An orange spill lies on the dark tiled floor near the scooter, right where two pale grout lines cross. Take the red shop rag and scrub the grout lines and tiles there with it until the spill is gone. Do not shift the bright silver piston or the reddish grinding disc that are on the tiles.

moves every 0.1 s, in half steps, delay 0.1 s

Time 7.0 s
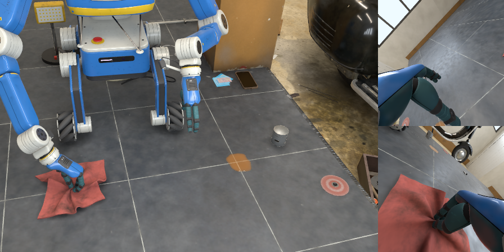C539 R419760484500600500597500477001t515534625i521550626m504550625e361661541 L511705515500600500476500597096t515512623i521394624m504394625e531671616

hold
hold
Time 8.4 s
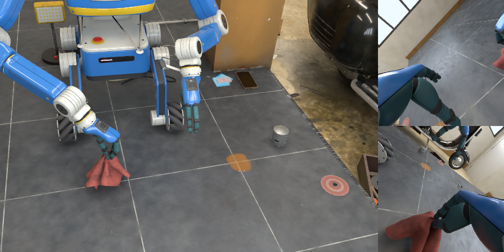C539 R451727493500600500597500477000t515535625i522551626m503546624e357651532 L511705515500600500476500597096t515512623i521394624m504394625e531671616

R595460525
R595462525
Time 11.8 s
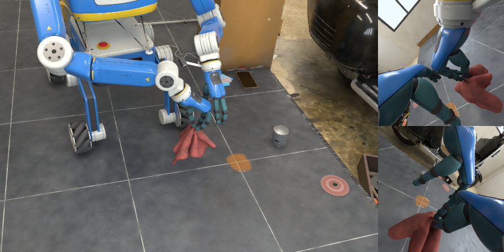C539 R521711515500600500600500500000t516536625i522551626m503546624e413653513 L533705527500600500454500589096t515512623i521394624m504394625e529671629

B519493578
B519493581
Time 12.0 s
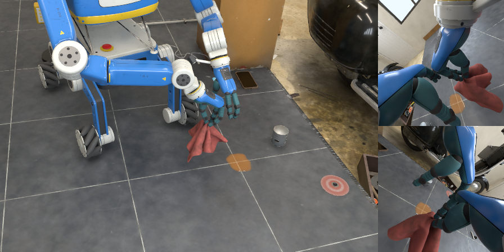C539 R532711522500600500599500511000t516536625i522551626m503546624e424653508 L542705535500600500445500583096t515512623i521394624m504394625e527671636

B520493583
B520493583
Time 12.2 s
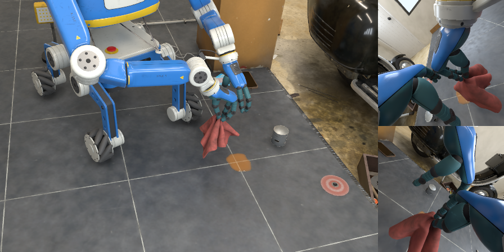C539 R543711530500600500597500523000t516536625i522551626m503546624e437653503 L551705544500600500435500576096t515512623i521394624m504394625e524671642

B519493583
B518493580
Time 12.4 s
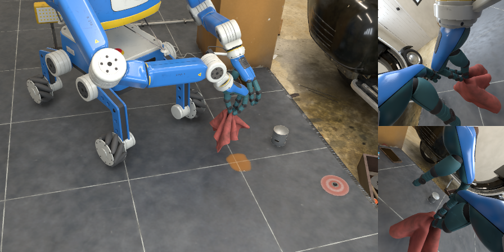C539 R553711539500600500594500535000t517536625i522551626m503545624e451653500 L559705555500600500426500567096t515512623i521394624m504394625e521671649

B518493576
B518494573
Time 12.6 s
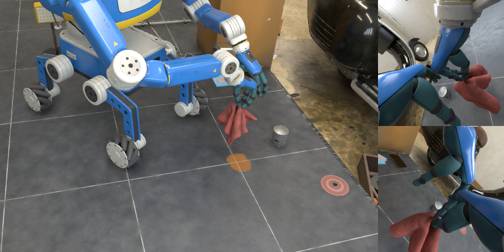C539 R561711550500600500589500546000t517536625i522551626m503545624e464653499 L565705566500600500419500558096t515512623i521394624m504394625e516671655

B516494568
B514495562
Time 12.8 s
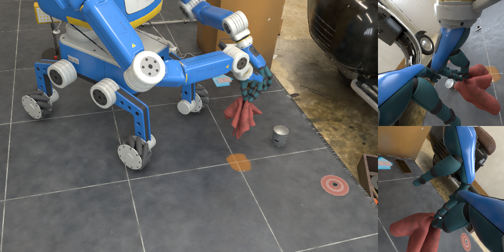C539 R567711560500600500584500555000t517536625i522551626m503545624e477653499 L570705576500600500413500549096t515512623i521394624m504394625e511671660

B513495554
B511496545
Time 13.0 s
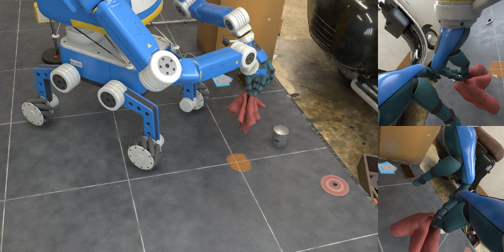C539 R571711569500600500578500562000t518536625i522552626m503545624e488653500 L573705585500600500409500541096t515512623i521394624m504394625e506671664

B508496537
B506497527
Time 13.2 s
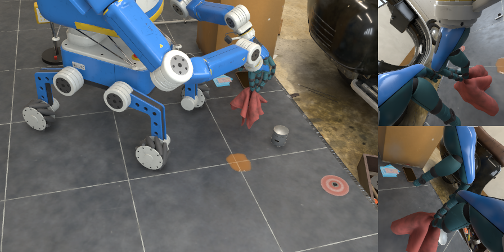C539 R574711575500600500574500567000t518536625i522552626m503545623e496653502 L575705592500600500407500536096t515512623i521394624m504394625e503671666

B504498517
B502500508
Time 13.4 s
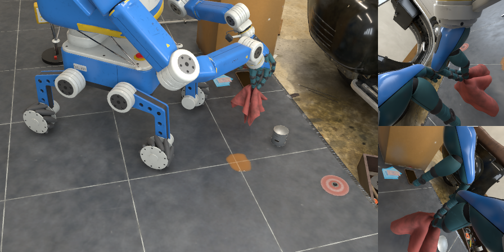C539 R575711579500600500572500570000t518536625i522552626m503545623e500653503 L575705596500600500405500532096t515512623i521394624m504394625e501671667

hold
hold
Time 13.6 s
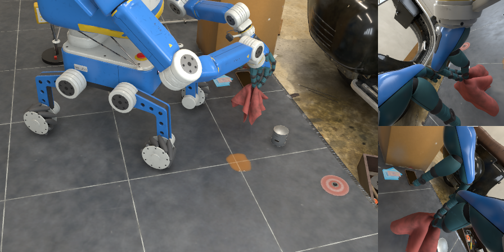C539 R576711580500600500571500570000t518536625i522552626m503545623e502653503 L575705597500600500405500531096t515512623i521394624m504394625e500671668

hold
hold
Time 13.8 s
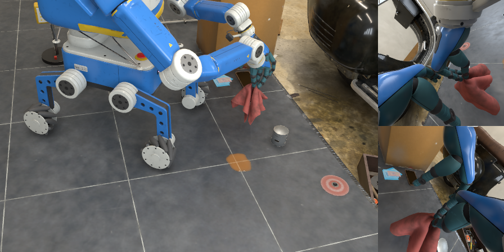C539 R576711580500600500571500570000t518536625i522552626m503545623e502653504 L575705597500600500405500531096t515512623i521394624m504394625e500671668

hold
hold
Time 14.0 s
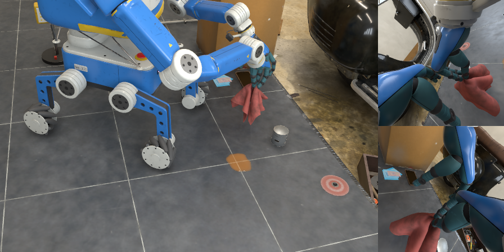C539 R576711580500600500571500570000t518536625i522552626m503545623e502653504 L575705597500600500405500531096t515512623i521394624m504394625e500671668

hold
hold
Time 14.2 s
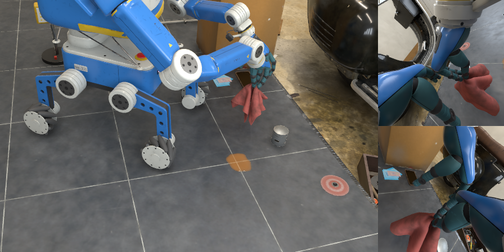C539 R576711580500600500571500570000t518536625i522552626m503545623e502653504 L575705597500600500405500531096t515512623i521394624m504394625e500671668

hold
hold
